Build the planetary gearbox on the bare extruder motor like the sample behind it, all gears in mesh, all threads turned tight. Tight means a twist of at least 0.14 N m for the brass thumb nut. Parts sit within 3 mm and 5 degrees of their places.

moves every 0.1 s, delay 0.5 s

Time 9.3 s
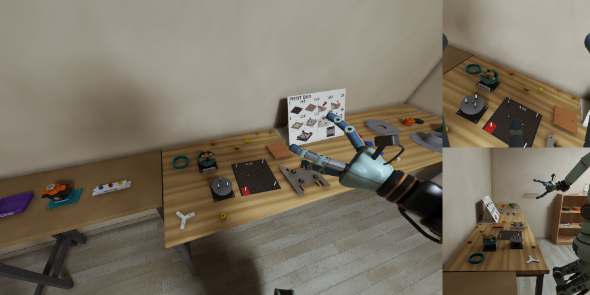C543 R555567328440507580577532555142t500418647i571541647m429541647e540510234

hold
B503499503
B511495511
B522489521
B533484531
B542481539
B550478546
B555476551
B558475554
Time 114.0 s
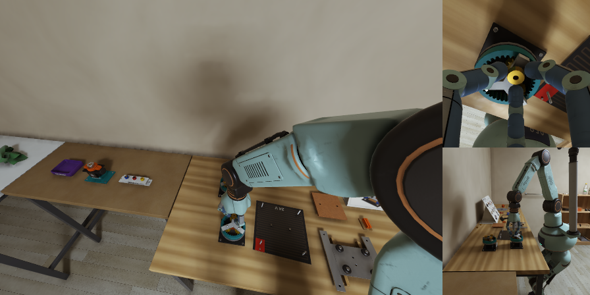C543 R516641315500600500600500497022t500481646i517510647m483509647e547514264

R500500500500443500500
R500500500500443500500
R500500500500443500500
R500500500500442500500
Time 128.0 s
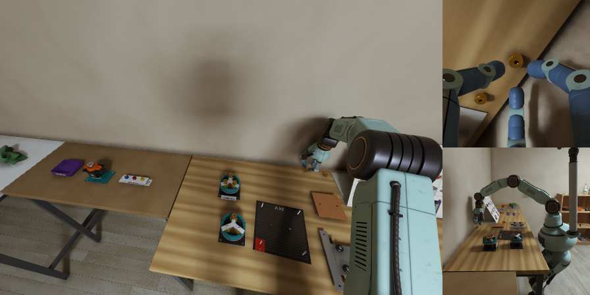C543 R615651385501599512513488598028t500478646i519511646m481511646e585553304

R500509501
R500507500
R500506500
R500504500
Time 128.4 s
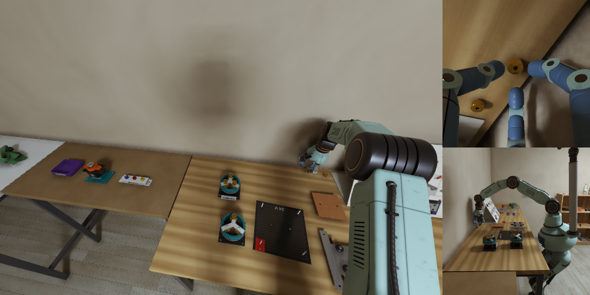C543 R615656385501599513513487598029t500477646i520511647m481511646e585555305

R500502500
hold
hold
Rt500504501i496498500m504498500
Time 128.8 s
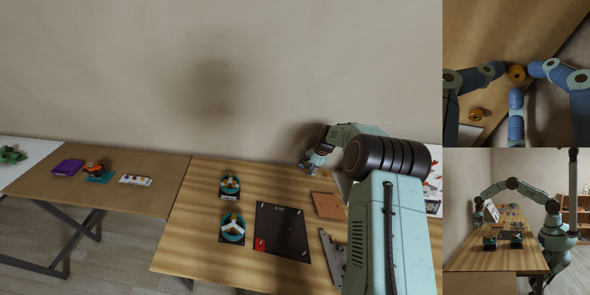C543 R615659386501599513513487598029t500477646i520511647m481511646e585557306

hold
Rt500504500i496498500m504498500
Rt500505500i496497500m504498500
Rt500505500i496497500m504498500
Rt500505500i496497500m504497500
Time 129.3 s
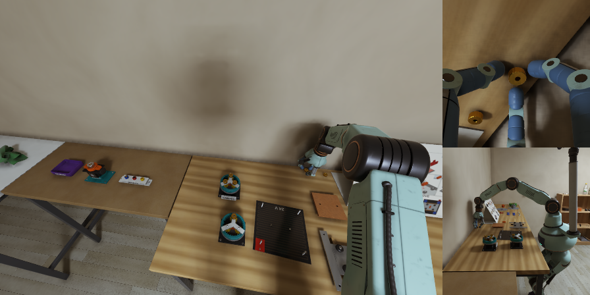C543 R615660386501599513513487598029t500478646i520511647m481511646e586558306

Rt500501499i498499499m502499499
Rt500504498i494497497m506496497
Rt500507496i490495494m510494494
Rt500509496i488494494m511493494
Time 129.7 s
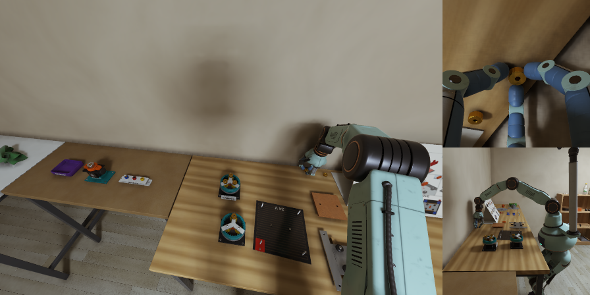C543 R615660386501599513513487598019t500483647i515509647m485509647e586558306

Rm511494494
R499500498
R498499496
R497499492
R496500489
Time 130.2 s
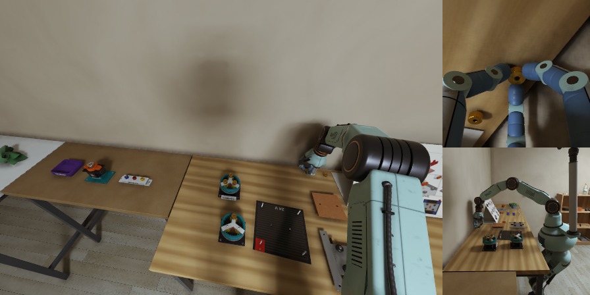C543 R615660386501599513513487598015t500485646i514508646m486508646e586558306

R495500487
R495500487
R496500489
R497501492
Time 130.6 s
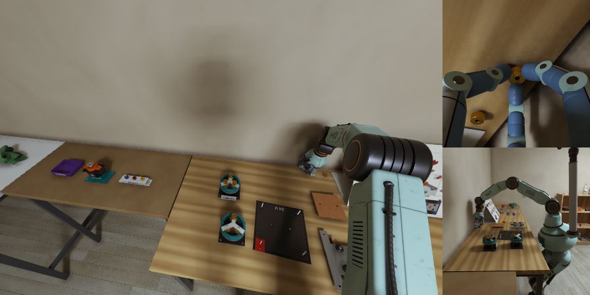C543 R615660384501599513513487598015t500486646i514508646m486508646e585557306

hold
R499500499
hold
hold
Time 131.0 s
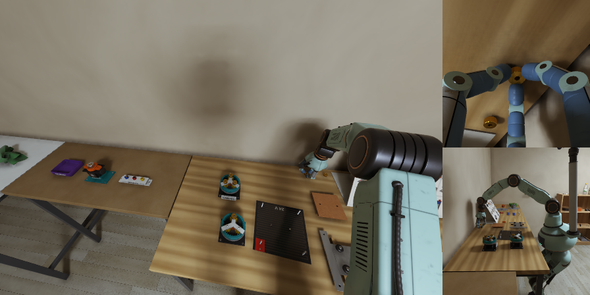C543 R613660379501599513513487598015t500486646i514508646m487508646e584552303

Rt500506497i492496496m508495496
Rt500502499i497499499m503498499
Rt500499500i501501500m499501500
Rt500497500i503502500m497502500
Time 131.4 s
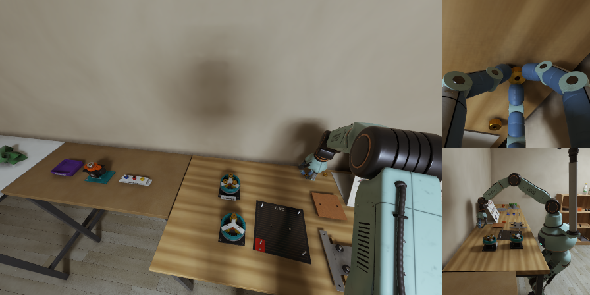C543 R612660377501599513513487598015t500486646i514508646m486508646e584550302

Rt500496500i503502500m497502500
hold
hold
Rt500499500
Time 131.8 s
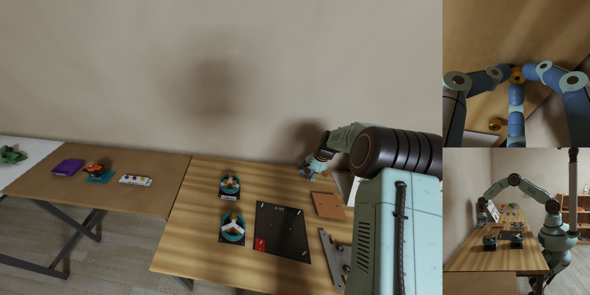C543 R612660377501599513513487598016t500485646i514508647m486508647e583550302

Rt500499500
hold
Rt500499500
R500500501497500500500
R500500501495500500500
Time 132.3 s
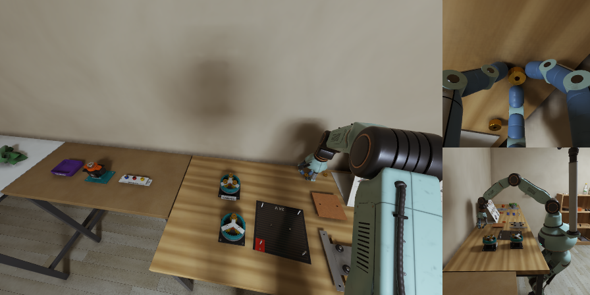C543 R612660377501599513513487598024t500480646i518510647m483510647e584550302

R500501502493500501500
R500501502493500501500
R500500501494500501500
R499500500496500501500
R500500500498500500500
hold
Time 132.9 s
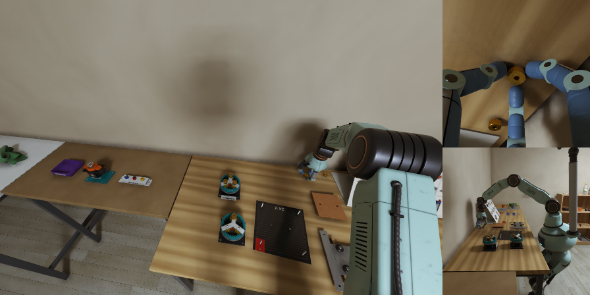C543 R612660378501600508513492599025t500480646i518510647m483510647e584552303

hold
Rt500505500i495497500m505497500
hold
Rt500505500i495497500
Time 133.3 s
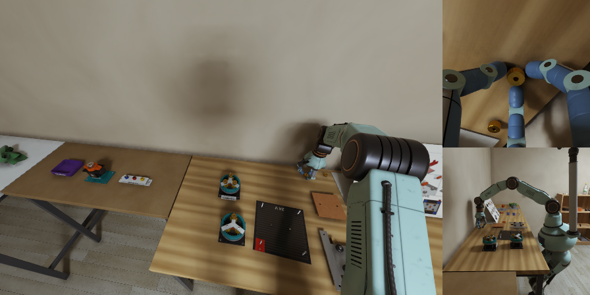C543 R612660378500600500513500599025t500480646i518510647m483510647e584557306

Rt500501500m501499500
Rt500503498i494497497m505497497
Rt500507496i490494494m510494494
Rt500510495i487493492m514492492
Rm513493493
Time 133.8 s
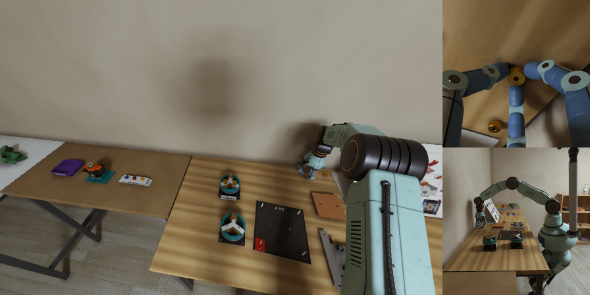C543 R612660378500600500513500599018t500483647i515508647m485509647e584557306

hold
Ri489494494
hold
R500499500
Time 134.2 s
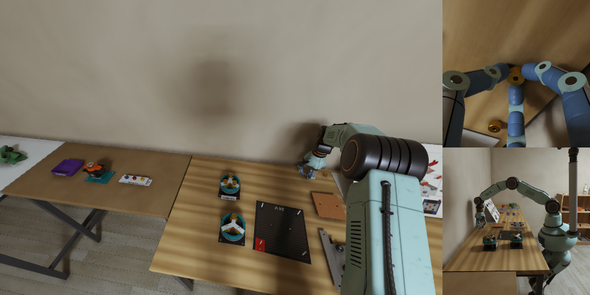C543 R612660378500600500513500599016t500484646i513507647m486508647e584557306

R500494500
R498489499500499500500
R492484495500495500500
R484480490500489500500
R475479483500481500500
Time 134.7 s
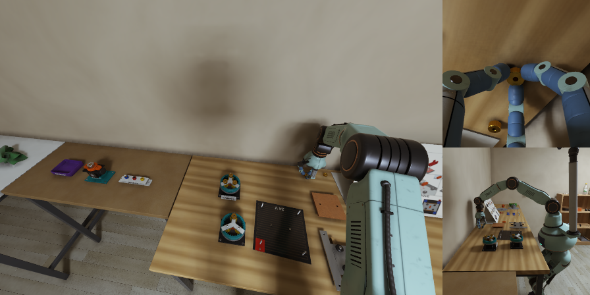C543 R612660378500600500513500599015t500484646i513507646m487508646e584557306

R466480477500474500500
R458481472499469500500
R453482469499466500500
R450483467499464500500
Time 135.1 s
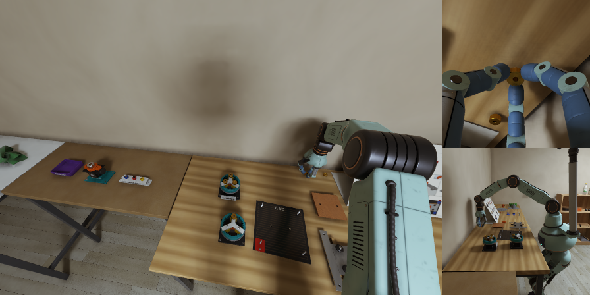C543 R610655376500600500508500600015t500484646i513507646m487508646e583554305

R449485465499463500500
R449487465499463501500
R449487466499462501500m512492493
R448488466499460500500
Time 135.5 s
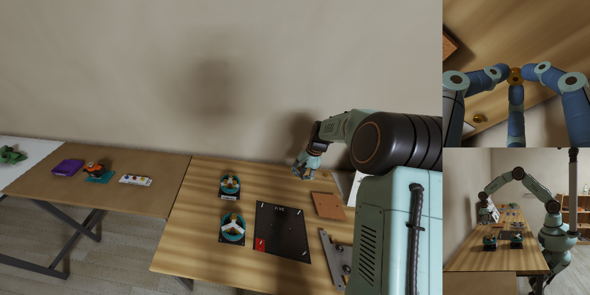C543 R594647365501600500468500595015t500484646i513507646m487508646e575539296

R448490466499460500500
R448491465499459501500
R448492465499458501500
R448493466499458500500
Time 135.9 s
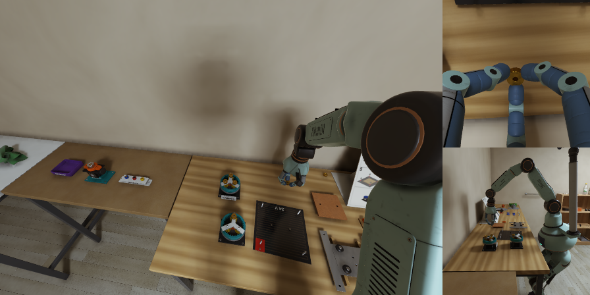C543 R572640350500600501422500563015t500484646i513507646m487508646e564525284

R448494466499457500500
R449496467499456501500i490493494
R451497468499456501500
R458500472499458501500
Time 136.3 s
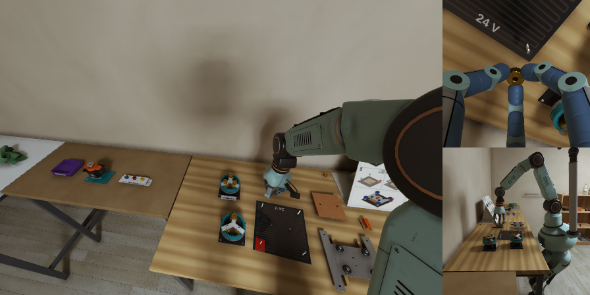C543 R550636334500600501400500506015t500484646i512507646m486507646e556517270

R463502476499459501500
R470503481499461501500
R477505485499464500500
R484507490500470500500
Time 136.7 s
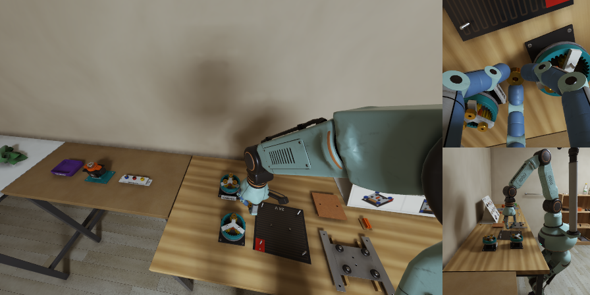C543 R528634319501600501418501443015t500484646i513507646m486507646e552512260

R489507494500477501500
R494506497500483501500
R498504499500489501500
R499502499499494500500
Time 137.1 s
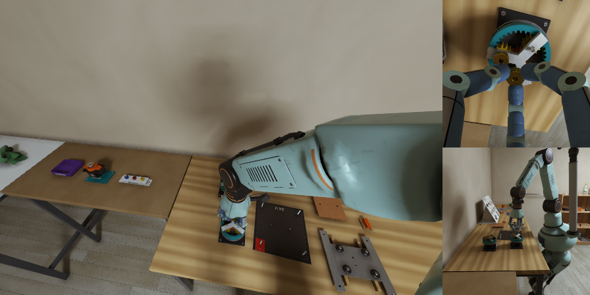C543 R514634309500600500465500406015t500484646i513507646m486507646e550511257

hold
R500500500500500500500
hold
hold
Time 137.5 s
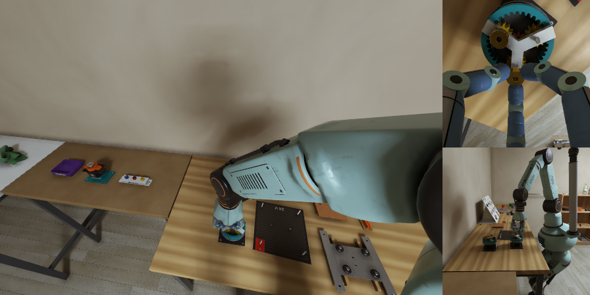C543 R510637306500600500497500400015t500484646i513507646m486507646e547512259

hold
R500501500
R501502500
R501503500
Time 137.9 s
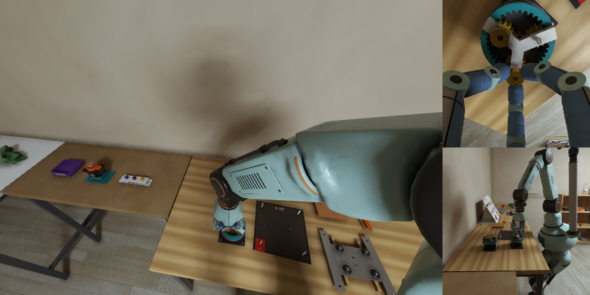C543 R509637306500600500500500400015t500484646i513507646m486507646e547512259

R501503500
R500503500
R500504500
R500504500
R500504500
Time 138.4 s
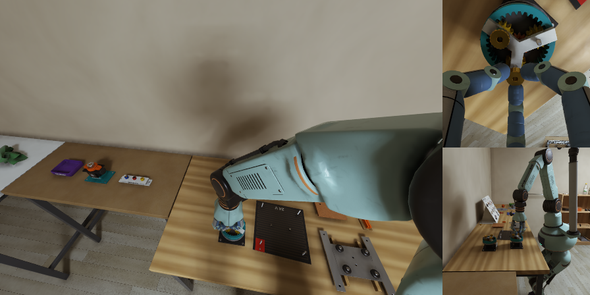C543 R510638306500600500500500400015t500484646i513507646m486507646e547512259

R500504500
R500503500
R500502500
hold
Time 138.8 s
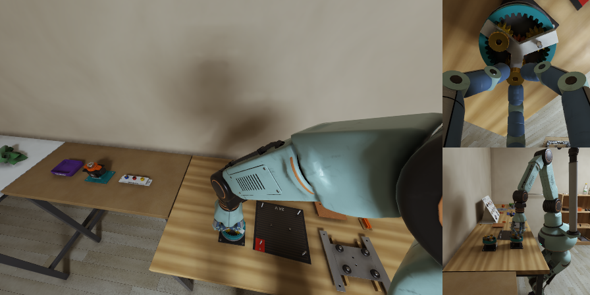C543 R510640306500600500500500400015t500484646i513507646m486507646e546513260

hold
R500501500500512500500
R500501500500526500500t499510496i490494495
R500501500500539500500
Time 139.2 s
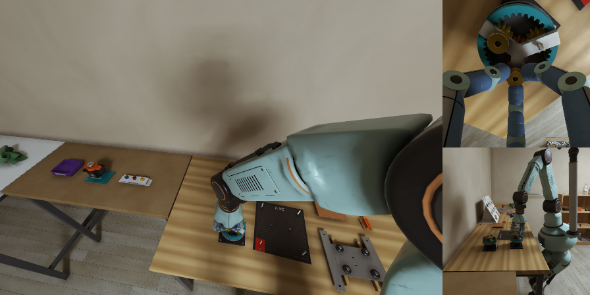C543 R510641306500600500500500400015t500484646i513507646m486507646e546513261

R500501500500549500500
R500501500500554500500
R500501500500555500500
R500501500500555500500
R500501500500555500500t499510495m511491494
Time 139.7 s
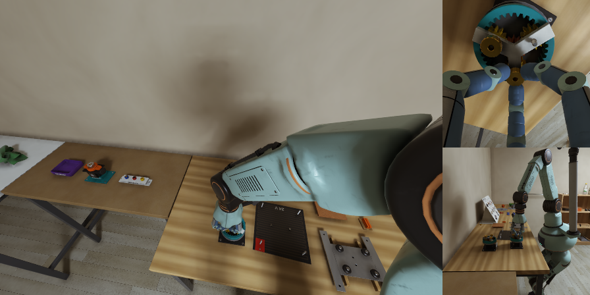C543 R510641306500600500474500403015t500484646i513506646m487508646e546513261

R500501500500555500500
R500501500500555500500
R500501500500555500500
R500501500500555500500
